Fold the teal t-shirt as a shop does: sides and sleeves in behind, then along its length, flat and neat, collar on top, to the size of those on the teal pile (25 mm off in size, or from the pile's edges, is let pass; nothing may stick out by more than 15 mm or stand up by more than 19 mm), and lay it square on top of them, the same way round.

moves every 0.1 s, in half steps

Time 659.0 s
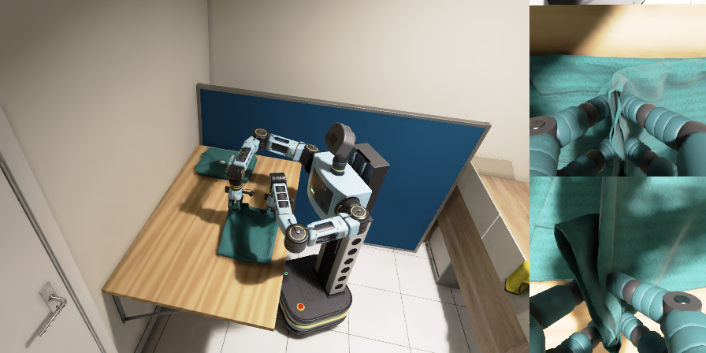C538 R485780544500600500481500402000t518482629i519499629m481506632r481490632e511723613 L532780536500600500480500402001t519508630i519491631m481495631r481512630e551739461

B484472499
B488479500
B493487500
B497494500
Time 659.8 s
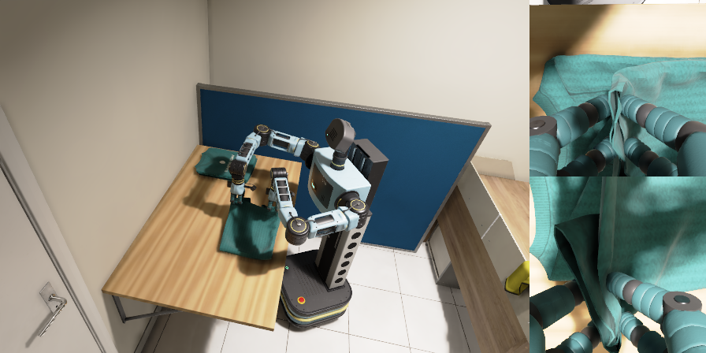C538 R487781553500600500481500402000t518482629i519499629m481506632r481490632e513723625 L534781544500600500480500402001t519508630i519491631m481495631r481512630e553739472

hold
hold
hold
hold
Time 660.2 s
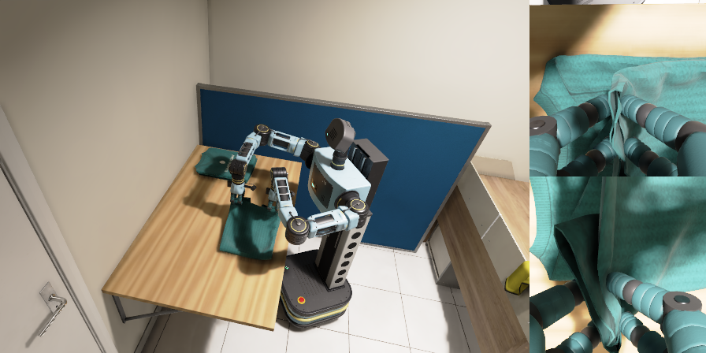C538 R487781553500600500481500402000t518482629i519499629m481506632r481490632e513723625 L534781544500600500480500402001t519508630i519491631m481495631r481512630e553739472

R504502502498500502500 L504502500498500502500
R504504504494500501500 L504504504494500501500e495484510
R505506508492500501500 L505508508492500501500e493474515
R505508510488498501500 L505510510490498503500e492474519
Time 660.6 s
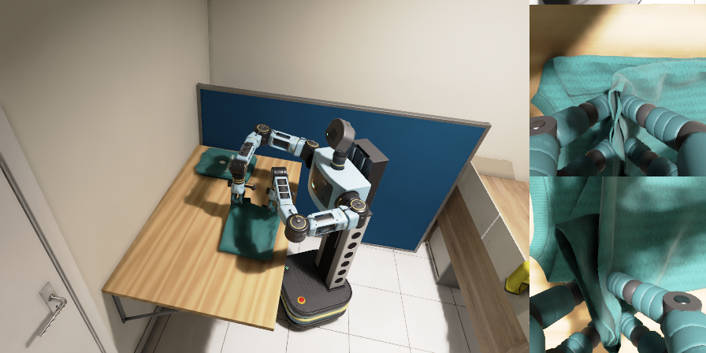C538 R487782554499600497481497402000t518482629i519499629m481506632r481490632e513724627 L534782545499600496480496402001t519508630i519491631m481495631r481512630e552737473

R505512512488498503500 L505512510488498503500e490480525
R507514515486498503500 L505512510486498503500
R507518517484498503500 L505516512484500503500
R507516517484500503500 L507516515484500505500e489482539
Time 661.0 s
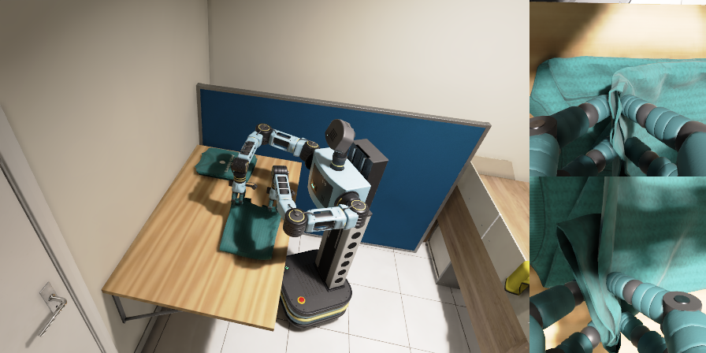C538 R488784556498599488482488402000t518482629i519499629m481506632r481490632e515726633 L534784547498599488481488403001t519508630i519491630m481495631r481512630e550734478

R506518519482500504500 L507518515484498505500e490478543
R508520519482500504500 L507520515482498504500e492472542
R508522519482498504500 L507522515482498504500
R506522519482498504500 L507522517482500504500
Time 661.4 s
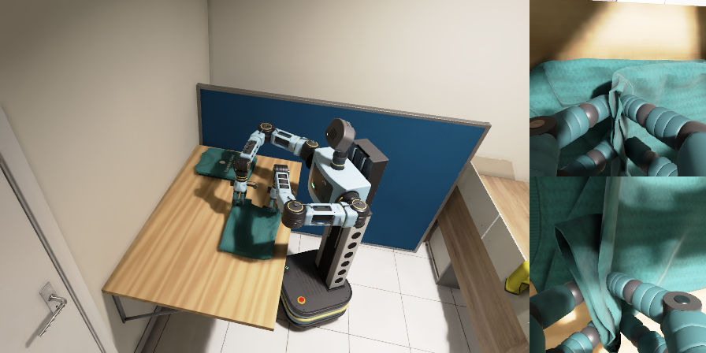C538 R489788559496597477483477404000t518482629i519499630m481506632r481490632e519729641 L535788550496597477483477404001t519508630i519491630m481495631r481512630e549730486

R506520519482500502500i500464466 L507522515482500504500
R506522519482500502500 L509522515482500504500
R506524519482500502500 L509524515482500504500
R506526519482500504500 L509524515484500503500
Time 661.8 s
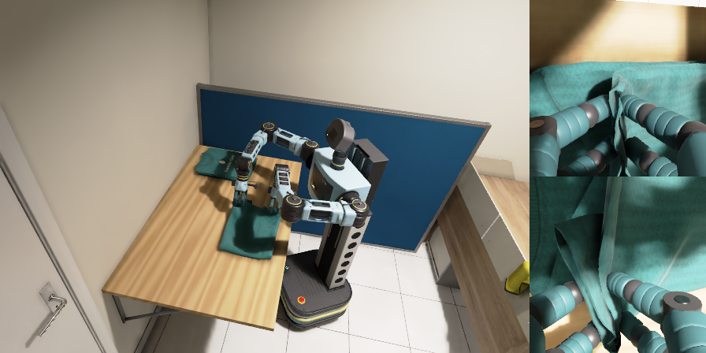C538 R489792562494594467483466407000t518482629i519499630m481506632r481490632e524732649 L536792552494594466483466408001t519508631i519491630m481495631r481512630e548730494

R506526519482500504500 L507526515484500503500
R508526519484500503500 L507526515486500503500
R506528519486500503500 L507528515486500503500
R507528517488500503500 L507530513488500503500
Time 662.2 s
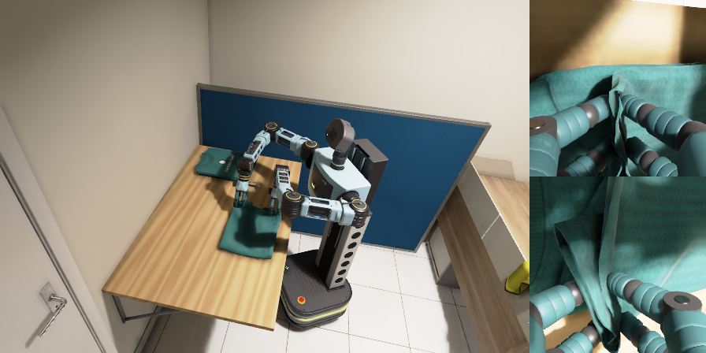C538 R490797565492590458484457411000t518483629i519499630m481506632r481490632e529735655 L536797555493590458484457411001t519508631i519491630m481496631r481512630e548732502

R507528515490500503500 L507530511490500503500
R507522513492500501500 L505526508492500503500
R505516508 L504516504r500460470
L504508502
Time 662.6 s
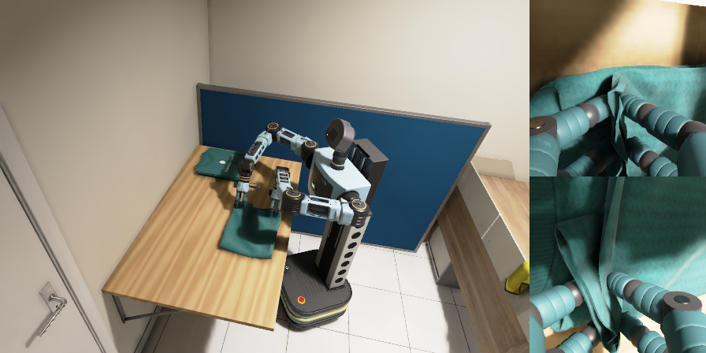C538 R491801567492588454484453413000t518483629i519499630m481506632r481490632e532736658 L537801556491588454485453413001t519508631i519491630m481496631r481512630e549734507

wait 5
R502498498
hold
hold
R502498498
hold
hold
hold
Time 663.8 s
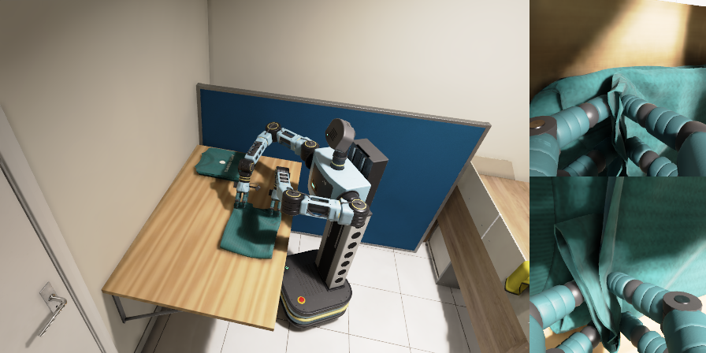C538 R491801567492588454484453413000t518483629i519499630m481506632r481490632e532737658 L537801556491588454485453413001t519508631i519491630m481496631r481512630e549734508

R502496498r500543465 L502498498
Rt500520491i500472477m500465473r500535475 Lt500479486i500532477m500530476r500468478
R502496498502500500500t500505498i500499495m500491492r500511492 L502496496502500498500t500499497i500508494m500505494r500490494
R502496498t500490501i500525501m500518498r500485499 Lt500518500i500484500m500480500r500513500
R502496496504500500500t500487502i500531502m500524499r500480500 L502496496504500498500t500521501i500477501m500474501r500519501
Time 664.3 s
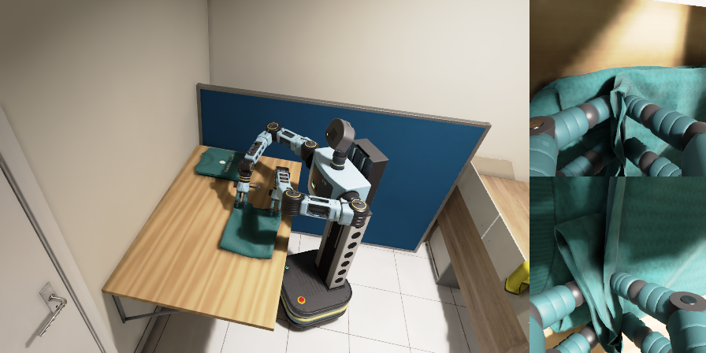C538 R491801567492589455484454413006t518482629i519504629m481509631r481488630e531736658 L537801556492589455484454413006t519513630i519491629m481492629r481512629e549734507

Rt500485502i500531501m500526499r500477500 Lt500521501i500475502m500473501r500522502
R502496496504500500500t500494501i500516500m500515500r500487500 L500498498504500500500t500509500i500487501m500486500r500512501
Ri500505500m500505500r500496500 L502498498t500502500i500496500m500496500r500504500
R502496500506500499500m500499500 L502498500506500501500
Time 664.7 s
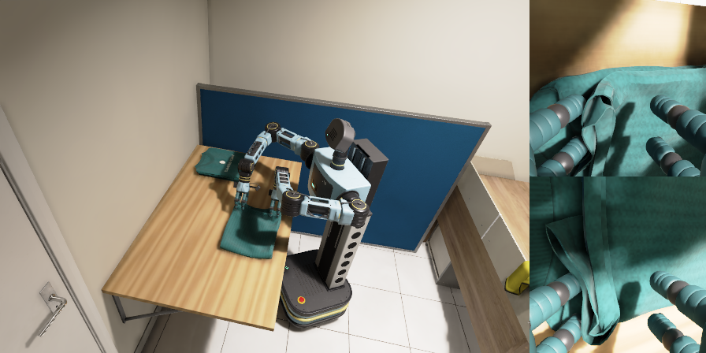C538 R491800567492590456484456412046t518469631i519531631m481532631r481468631e531736657 L537800556492590456484456412046t519531631i519469631m481469631r481531631e549734506

R502498502508500499500t500503500i500495500m500495500r500506500 L502498500508500499500i500501500r500499500
R502498504512500497500t500508498i500488498m500488498r500512498 L502498502512500497500
R504498504514500497500t500511498i500484497m500484497r500516497 L504498504514500497500
R503498506514500497500t500508499i500489498m500490498r500510498 L503498506514500497500
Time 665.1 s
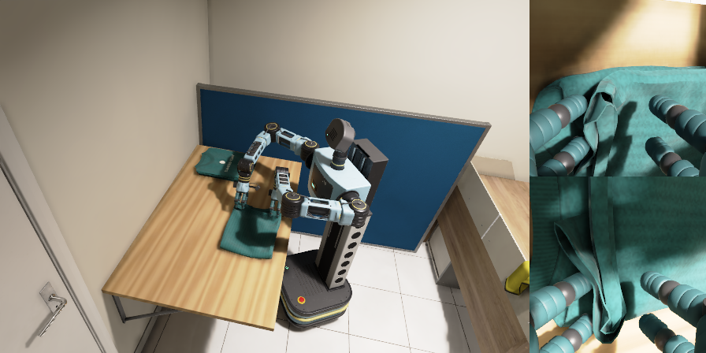C538 R491800568493592462483461409029t518477630i519522630m481522629r481479630e529736655 L537800557493592462484461409044t519530631i519470631m481470631r481530631e548734503

R503498506514500497500i500495500m500495500 L503500506514500497500
R503498506516500497500t500502501r500501501e485490485 L503500508516500497500
R503500508516500497500i500501501m500501501r500499501 L503500508516500497500
R505500508516500497500m500501501 L503500508516500497500
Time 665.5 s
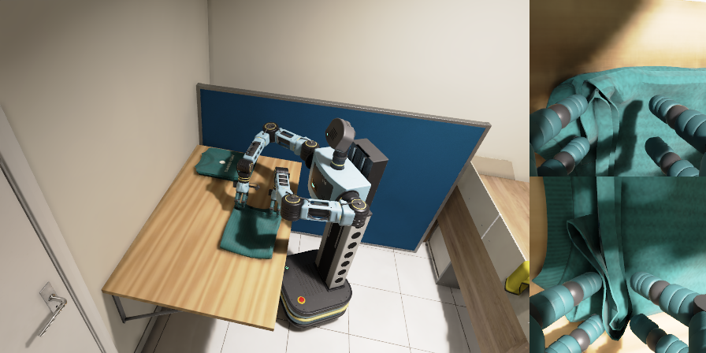C538 R491800569495595470483470406020t518481630i519517629m481517629r481483629e527734653 L537800558495595470483470406044t519530631i519470631m481470631r481530631e548735500

R505500508516500497500i500501501r500499501 L505500508516500497500
R505500508516500497500i500501501m500501501 L505500508516500497500
R503500508516500497500i500501501r500499501 L505500508516500497500
R503500510516500497500 L505502508516500497500
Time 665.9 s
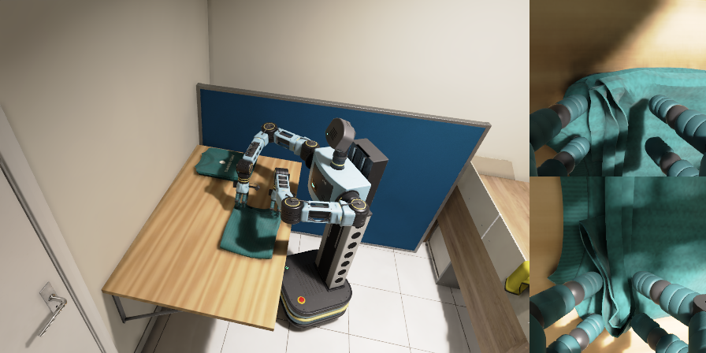C538 R491801571496598479482479404021t518481630i519518630m481519630r481482630e525734651 L538801560496598480482479404044t519530631i519470631m481470631r481530631e548736496

R503500510516500497500 L503502510514500497500
R505502508514500497500t500489501i500512501m500511501r500489501 L503502510514500497500
R505502508512500499500 L503500508512500499500
Ri500510500 L504500504508500499500
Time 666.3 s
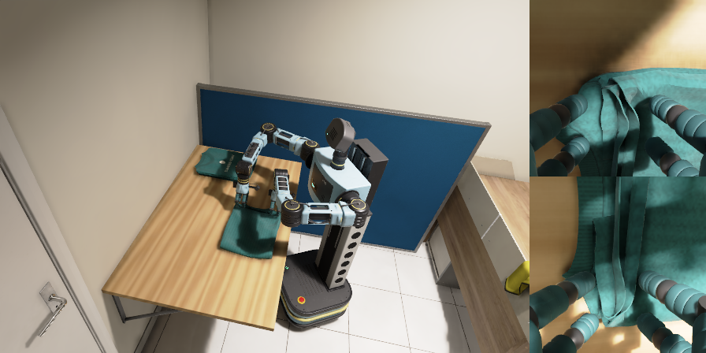C538 R492801573498599488482487402036t518474631i519526631m481525631r481475631e523733649 L538801562498599488482488402044t519530631i519470631m481470631r481530631e548737493

Rr500495500
R502498500502500500500
hold
hold
hold
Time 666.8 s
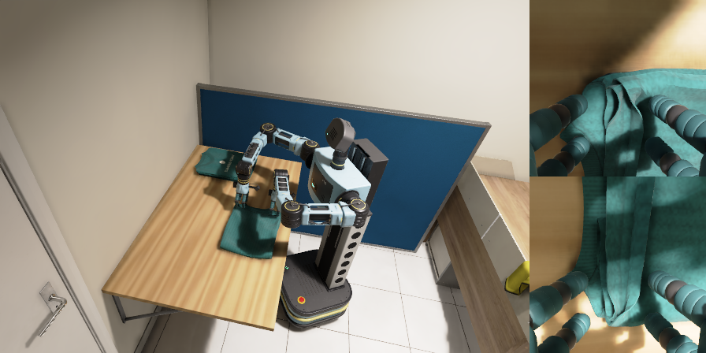C538 R492801573498599490482489402044t518471631i519530631m481529631r481470631e523733648 L538801563498599489482489402044t519530631i519470631m481470631r481530631e548738493

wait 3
R502500498504500498500 L502500498504500500500
R502502496508500499500 L502502498508500499500
R502504496510500499500 L502504496510500499500
R502504496512500499500 L502506496512500499500
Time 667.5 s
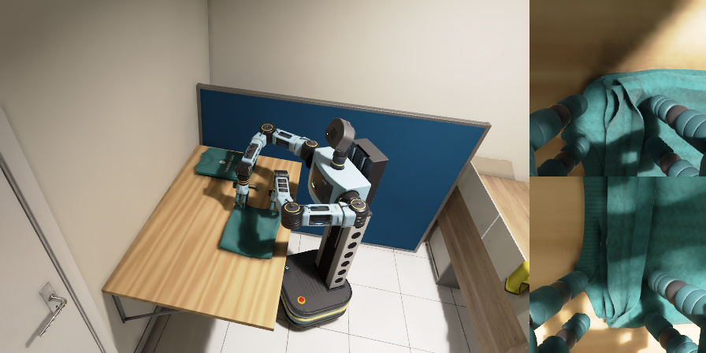C538 R492802573499600493482493402044t518471631i519530631m481529631r481470631e522733646 L538802563499600493482493402044t519530631i519470631m481470631r481530631e548738491

R502504496512500497500 L502506496512500499500
R502504496512500497500 L502504496512500497500
R502504496512500499500 L502504496512500497500
R500504498510500499500 L500504496510500497500
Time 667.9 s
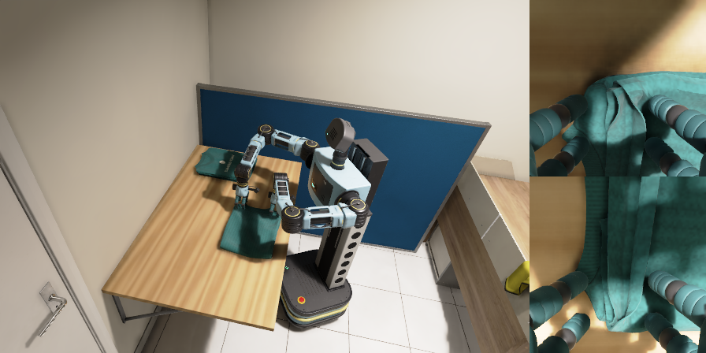C538 R492803573500600500482500402044t518471631i519530631m481529631r481470631e520733643 L538803562500600500482500402044t519530631i519470631m481470631r481530631e549740487

R502502502 L502502502508500499500
R503500506 L503500508
R505498512502500500500 L505500512
R507498515 L507500515
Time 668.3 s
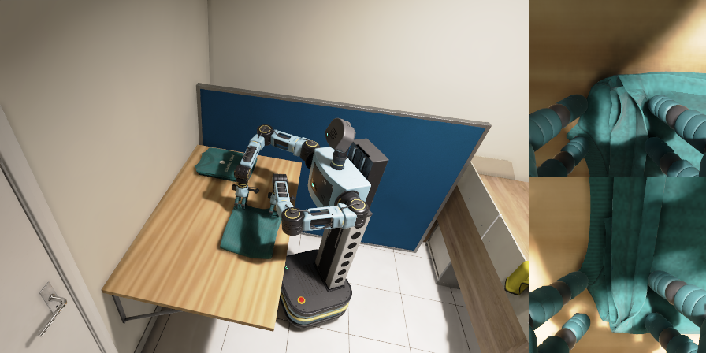C538 R492803574500600503482503402044t518471631i519530631m481529631r481470631e519733642 L538803563501600503482503402044t519530631i519470631m481470631r481530631e549741486

R507498515 L505500514
R505498514 L505498514
R505498514 L505498516
R505498516 L507498517
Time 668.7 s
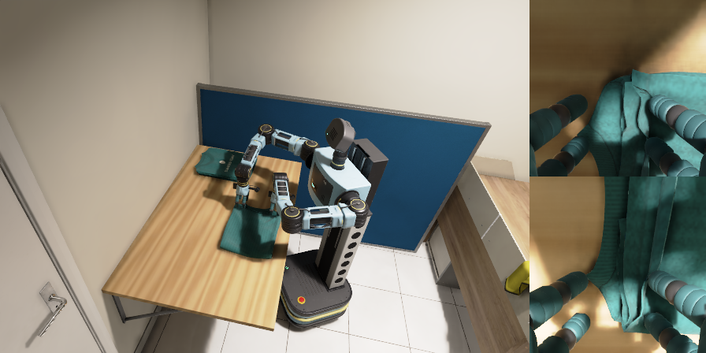C538 R492803577500600503482503402044t518471631i519530631m481529631r481470631e521733644 L539803566501600503482503402044t519530631i519470631m481470631r481530631e549741489

R505500516 L507500515
R505500514 L505500514
R505500514 L505500512
R505498512 L505498512
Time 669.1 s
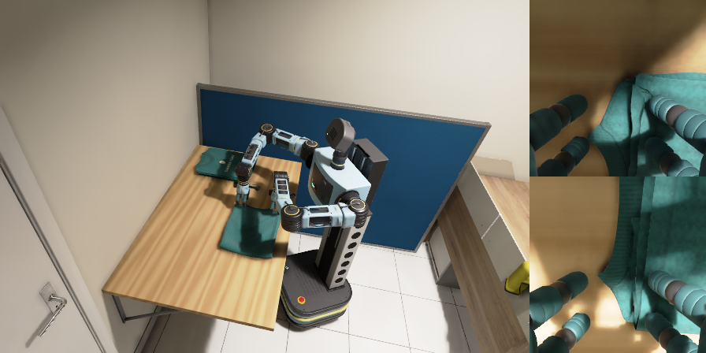C538 R493803580500600503482503402044t518471631i519530631m481529631r481470631e522733647 L539803569501600503482503402044t519531631i519470631m481470631r481530631e549741491

L505498508t500499500
hold
R502498500
hold
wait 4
